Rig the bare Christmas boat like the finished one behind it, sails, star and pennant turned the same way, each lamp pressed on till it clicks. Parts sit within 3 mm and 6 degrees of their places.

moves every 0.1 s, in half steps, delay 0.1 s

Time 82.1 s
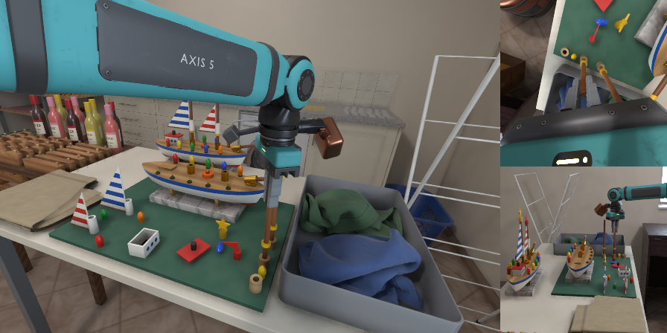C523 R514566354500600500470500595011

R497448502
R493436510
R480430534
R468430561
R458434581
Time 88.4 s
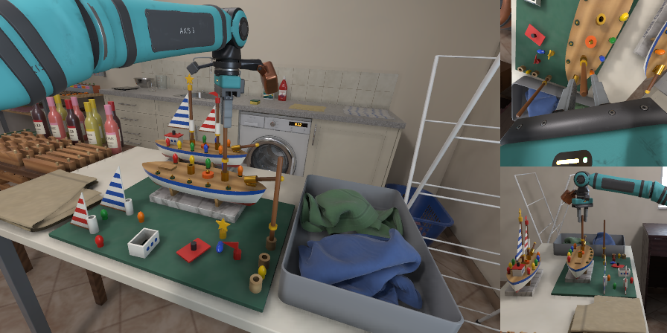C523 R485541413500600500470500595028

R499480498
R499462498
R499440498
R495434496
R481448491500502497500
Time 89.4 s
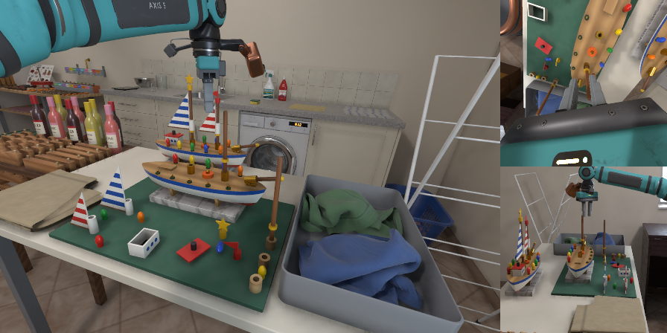C523 R472532409504600501476500597022

R387546464504520485500
R388548466502522486500
R388550463503524483500
R390550464501524484500
R391552463500526483500
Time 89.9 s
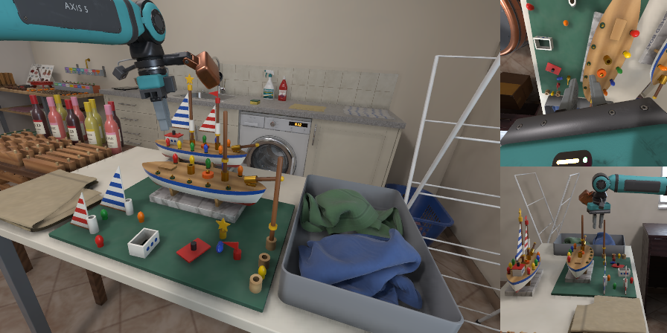C523 R446543401517599501493500600022

R391552463500526483500
R393554462500526483500
R392552460498524484500
R393554462497522485500
R394556461498522487500
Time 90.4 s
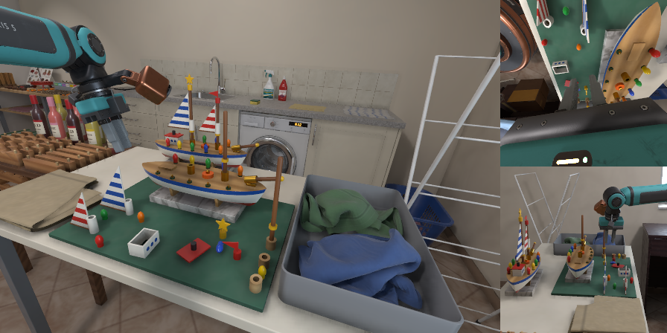C523 R420556393530595496514500599022

R394560461498520487500
R396560460496520488500
R403562462496516491500
R418562466495514494500
R448552473498508497500
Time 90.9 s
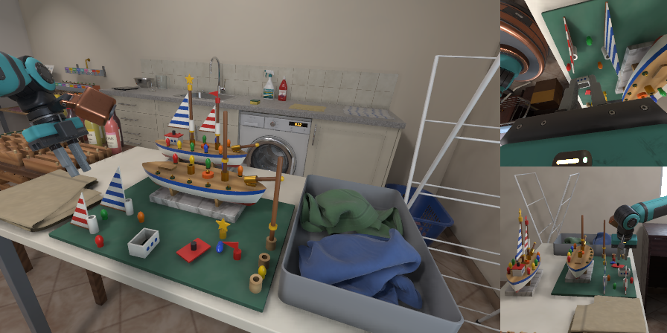C523 R396570384539591489529499596022

R477540482499506498500
R496524491
R502514493
hold
hold
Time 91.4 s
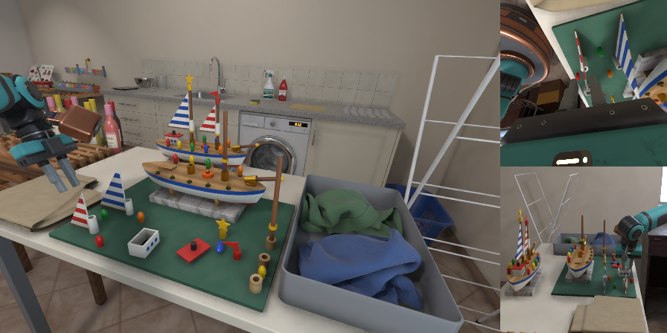C523 R391578381540590487532500595022

hold
hold
hold
R502498499
R503498498
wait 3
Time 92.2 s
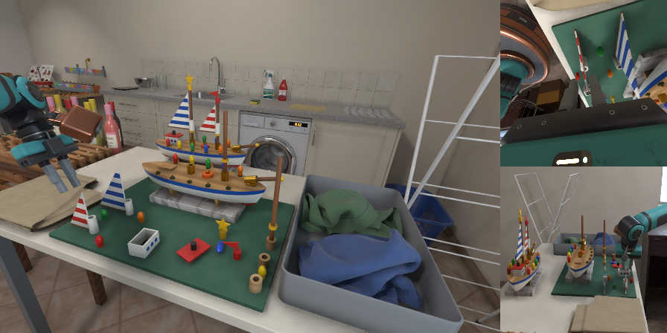C523 R392578381540591487532500595022

R508512497
R515528494
R524546492
R527552490
R525546489
R518536491
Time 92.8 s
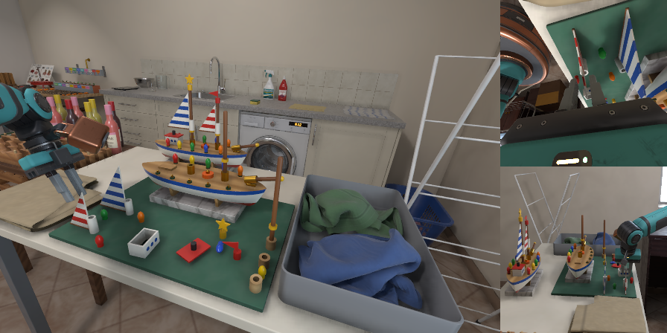C523 R395586380540591487532500595022

R512522493
R508514494
R505506496
R503502498
R502500499
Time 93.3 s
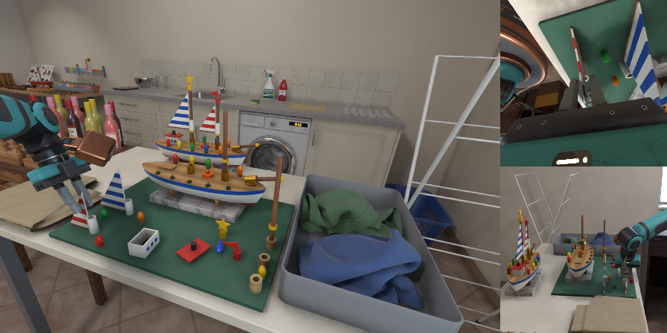C523 R398592379540591487532500595022

R500498497500500500478
R500498497
hold
hold
hold
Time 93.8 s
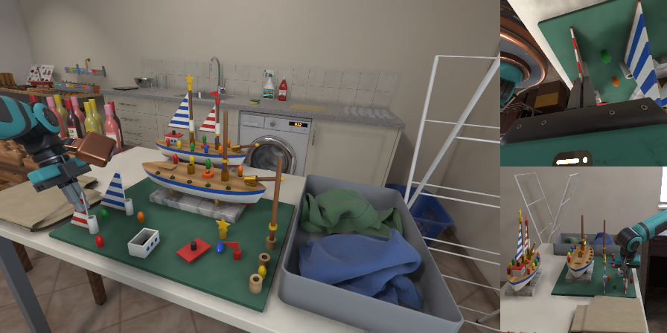C523 R398592379540591486532500595002

hold
hold
hold
hold
hold
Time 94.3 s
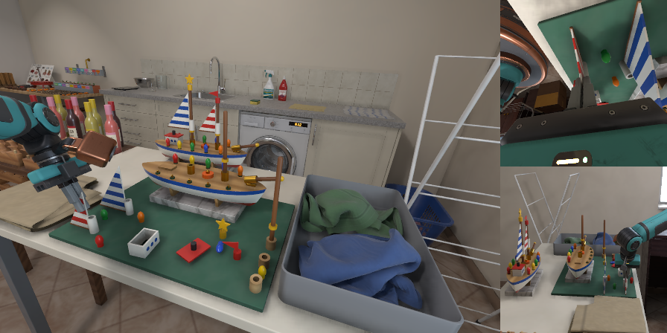C523 R398592379540591486532500595002

hold
hold
R502480499
R502462499
R506438498
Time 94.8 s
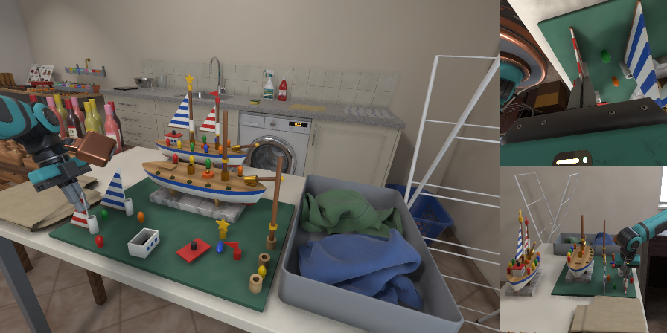C523 R398592379540591486532500595002

R513426501
R533410511
R553400521
R570396528500500500500
R580396531
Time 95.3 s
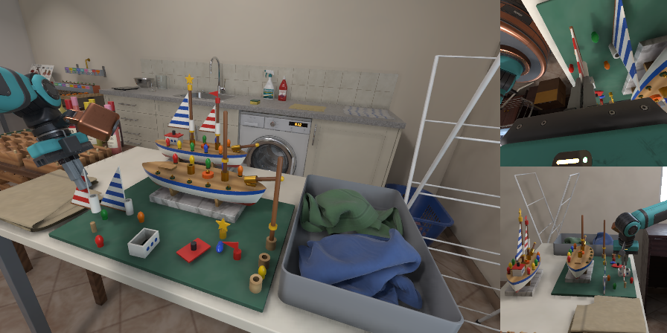C523 R403574381540591487532500595002

R584398533
R586400533
R588404535
R590406535
R593408536
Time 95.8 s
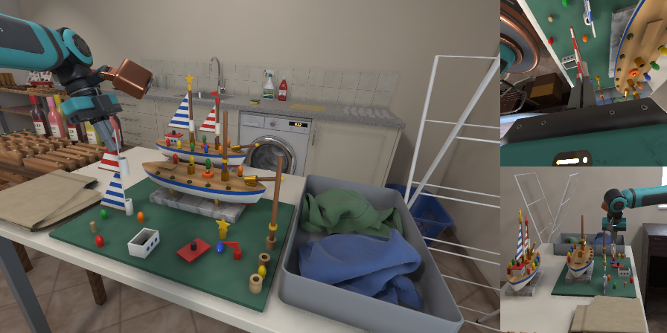C523 R422551390540591486532500595002

R596412536
R597412538
R598416539
R598416539
R601420540
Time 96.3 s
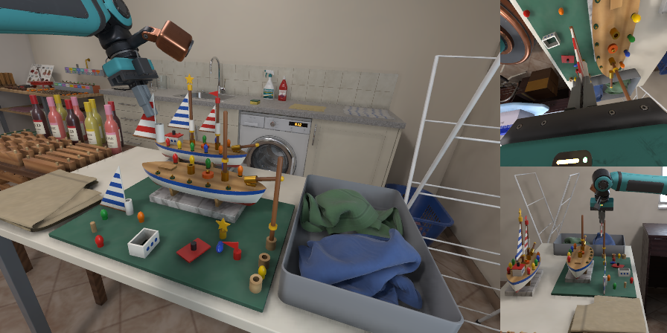C523 R444531399539591487532500595002

R604424540
R605428542
R608434542
R605444542
R590470535
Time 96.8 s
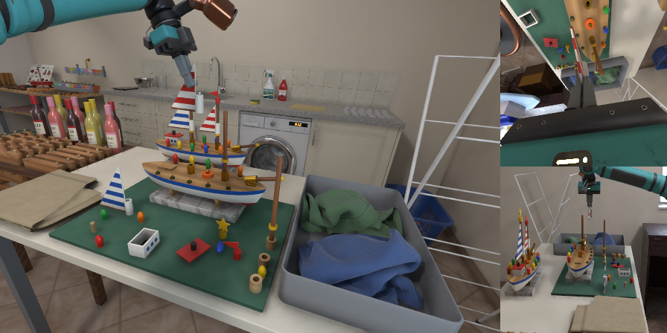C523 R467514409539591487532500595002

R566494526
R537510513
R512512503
R502510499
hold
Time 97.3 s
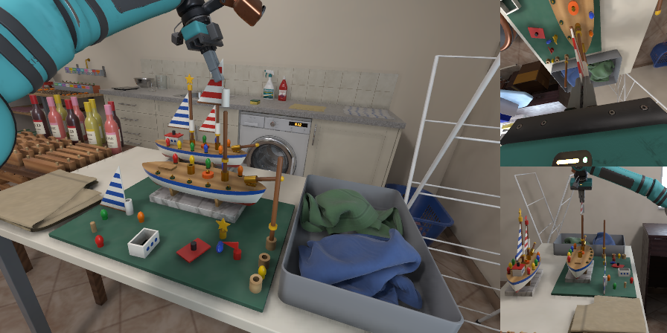C523 R481512414540591486532500595002

hold
hold
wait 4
R498498497
hold
hold
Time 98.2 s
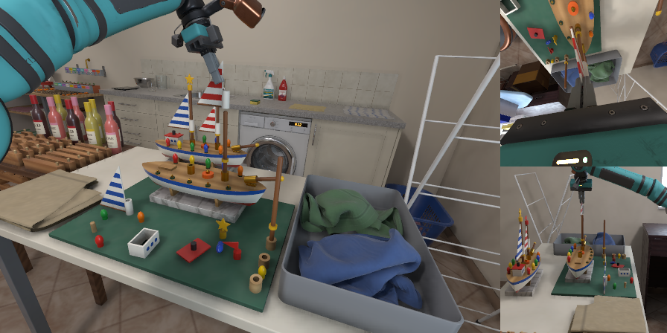C523 R481513415540591487532500595002

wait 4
R500498497
R502500499
R502504499
R500506497
R499508496
R499508496
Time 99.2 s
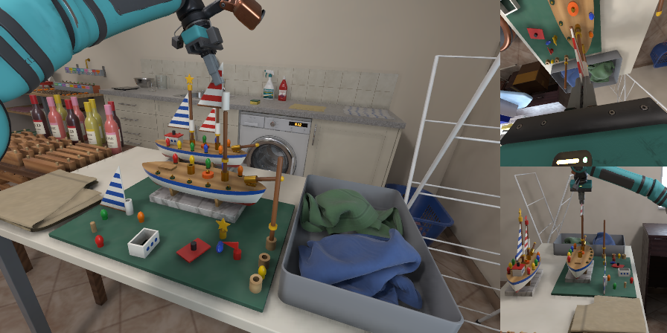C523 R481514415540591487532500595002

R500510497
R500508497
R500508497
R500508497
R500506497
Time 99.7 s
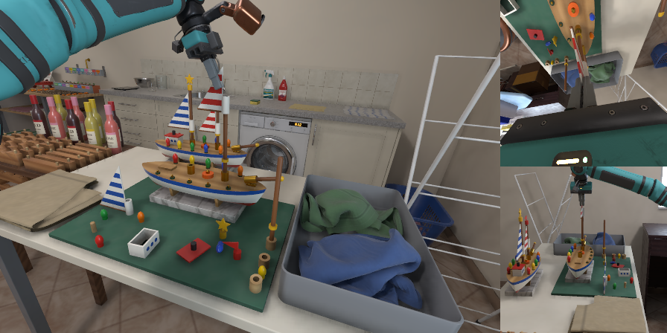C523 R481516414540591486532500595002

R500502497
hold
hold
R499514498
R499532498
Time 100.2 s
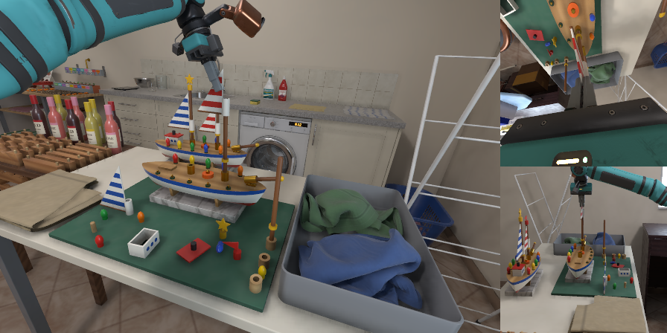C523 R481518414540591487532500595002

R498556497
R500570497
R500582497
R500584497
R499582498
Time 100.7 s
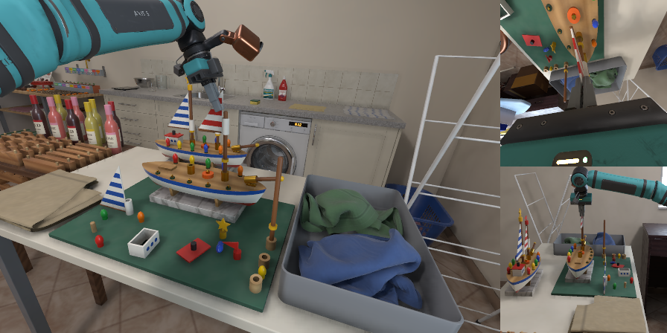C523 R481533414540591486532500595002

R499578498
R499564498
R499546496
R499526496
R499512498
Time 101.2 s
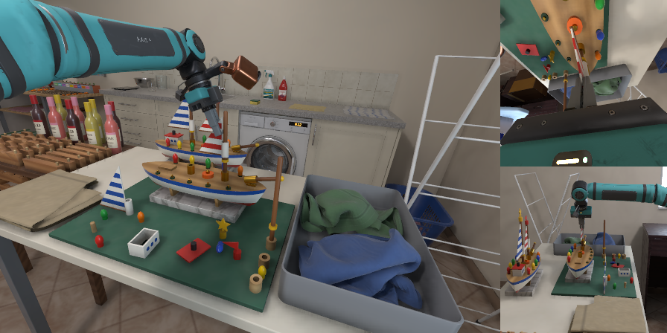C523 R481549414540591486532500595002

hold
hold
R500498497
hold
hold
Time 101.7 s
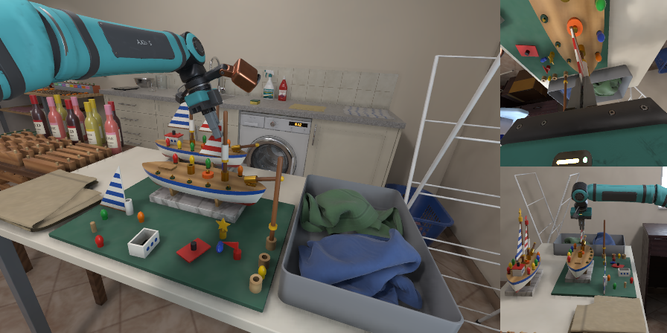C523 R481550414540591486532500595002

hold
R499498498500500500520
hold
hold
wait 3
R494482499
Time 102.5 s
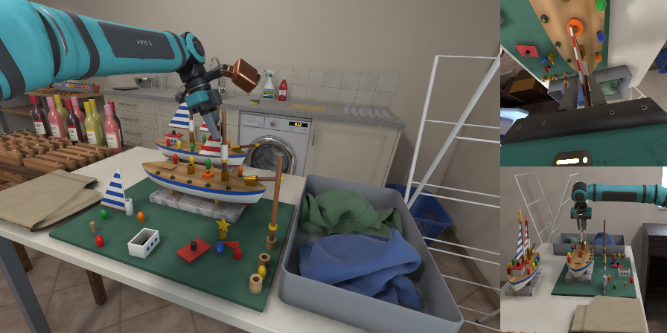C523 R481550414540591486532500595022

R487466502
R478446507
R472438506
R468448496
R463470480501500502500
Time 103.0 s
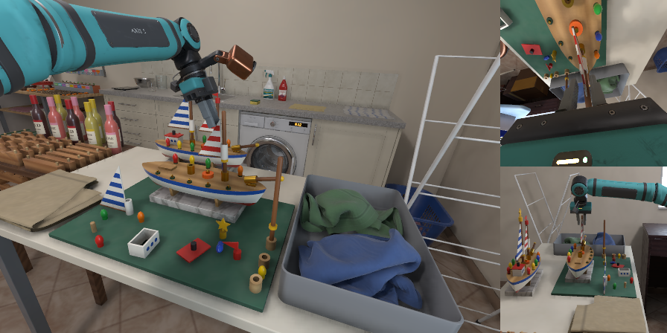C523 R477541416540591486532500595022

R456506453502498506500
R448534429504498512540
R443556415506496515540
R441566409506496518540
R442572411507496520519
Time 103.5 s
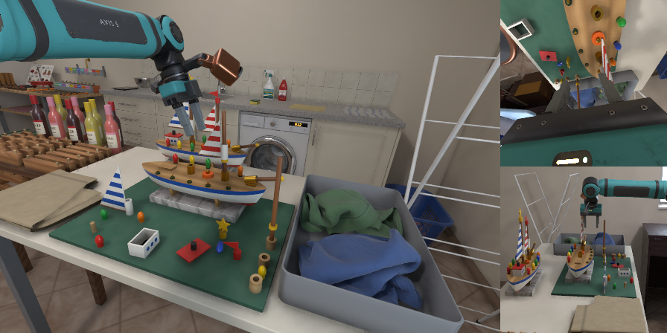C523 R466546403534594490530500595065

R443574413505496521500
R445578414507494522500
R446580416507494522500
R448582416507494522500
R450584418507496522500
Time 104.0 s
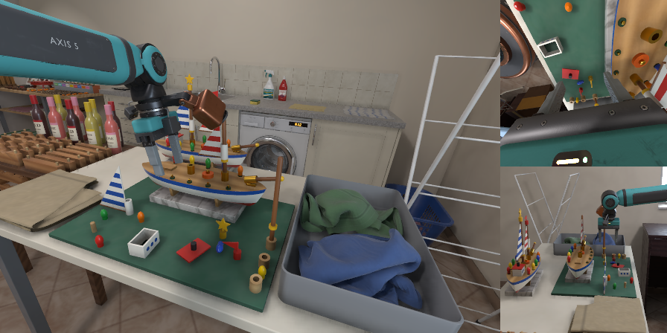C523 R453565383518598496526499596073

R453590423505496521500
R455592429504496519500
R463594440502496516500
R471590454502496513500
R484572472
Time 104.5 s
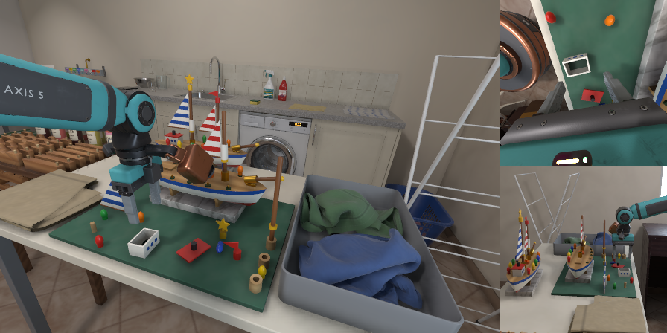C523 R443586367503600499523500597073

R492550486501500504500
R496526495
R499514498
hold
hold
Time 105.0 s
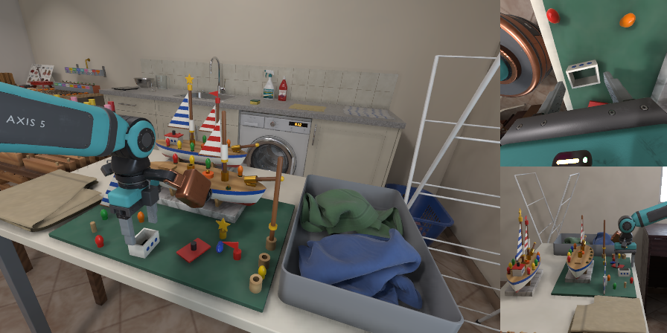C523 R441596365500600500523500597073

hold
R499512498
R499524498
R502532499501498502500
R502528499
R500520497
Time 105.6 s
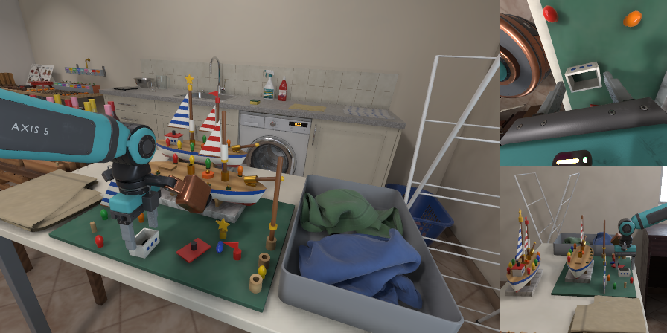C523 R441600365500600500522500597073

R499512498
R499506498
hold
R499500498
hold
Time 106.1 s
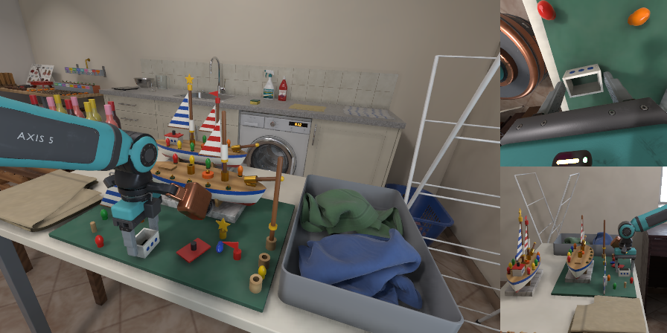C523 R441603365499600500522500598073

R500498500500500500460
R500498500500500500460
R500498497500500500460
R500498497502500499490
R500498497502500499490
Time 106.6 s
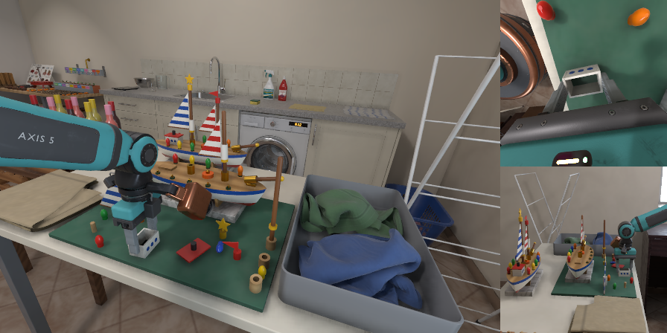C523 R441604365499600500522500598060

R499498498500500500490
hold
hold
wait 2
R500482500500498500500
R500460500500494500500
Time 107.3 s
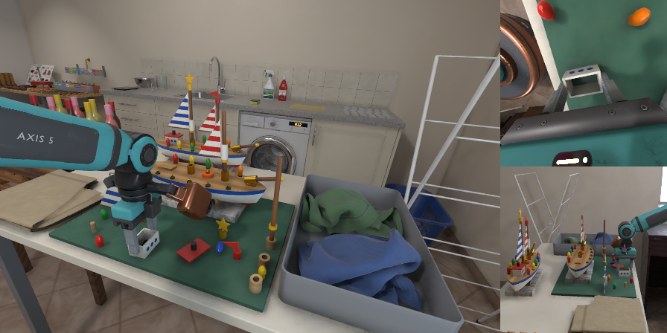C523 R441604365500600500522500598060

R500424503501484502500
R498400504502472503500
R498386511502464506500
R497390517502460506500
R497400527500458507500
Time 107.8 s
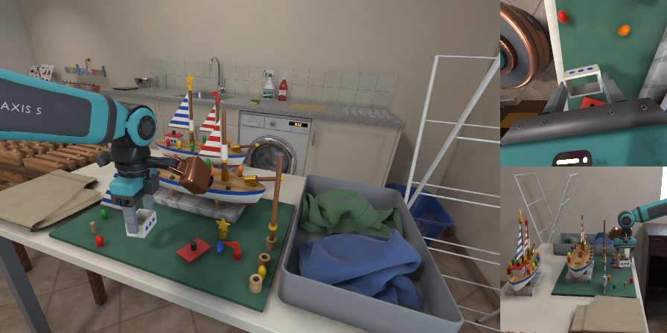C523 R441587366498600501507499600060

R496408535502456506500
R495418544501456504500
R495426551501456504500
R494438559502458506500
R497450567500458507500
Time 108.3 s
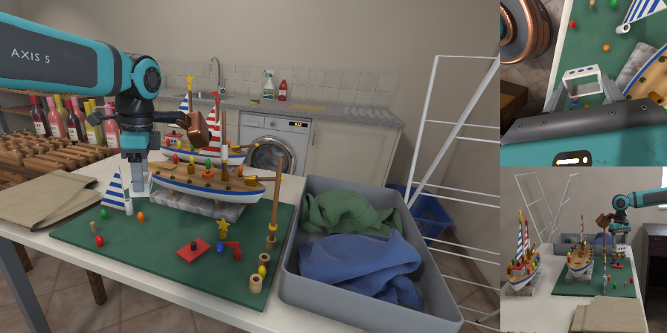C523 R440566374494600500472498596060

R496462572500458507500
R497474577501456504500
R495484581501456504500
R495492581501456504500
R494502584502458506500
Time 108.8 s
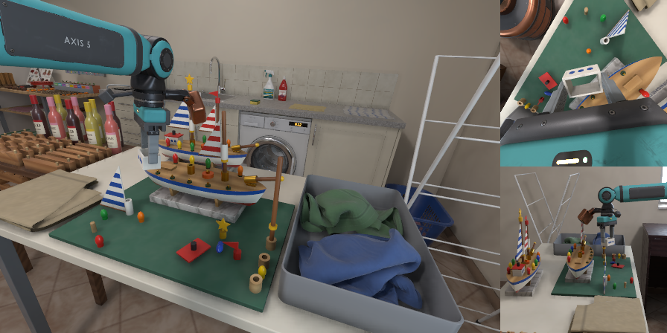C523 R439558392490599497440497580060

R495510585502458506500
R496516590501458504500
R496524592501458504500
R495536598501458504500
R495546598502460503500
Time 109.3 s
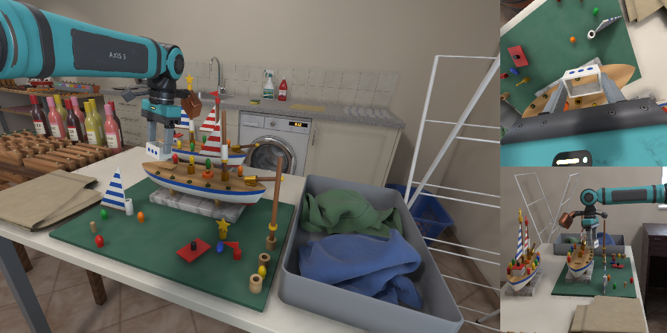C523 R438561413488599493417494555060

R497554584501466502500
R498554561501476502500
R498542531501486502500
R500526510
hold
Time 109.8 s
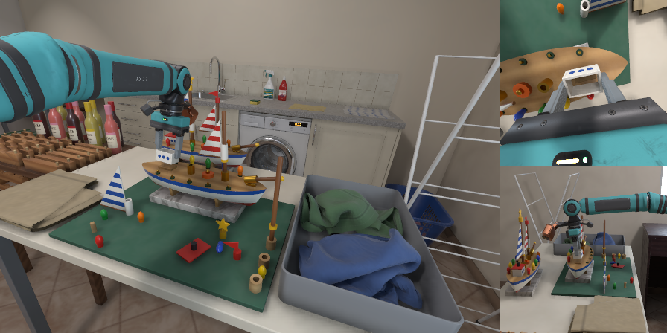C523 R437573430488599490406492533060

R500500497
R500498497
hold
hold
hold
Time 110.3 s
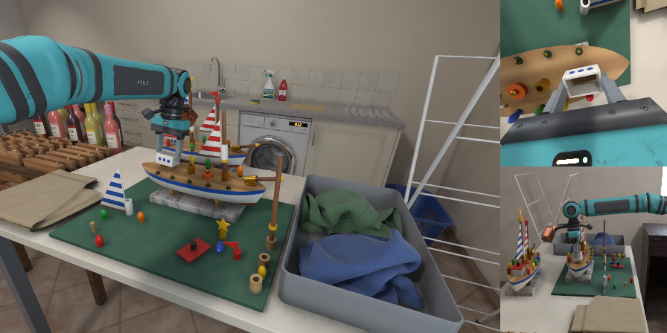C523 R437574430488599490406492532060

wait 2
R500500497
R500504497
R500506497
R500506497
R498504497
R496500495502500499500
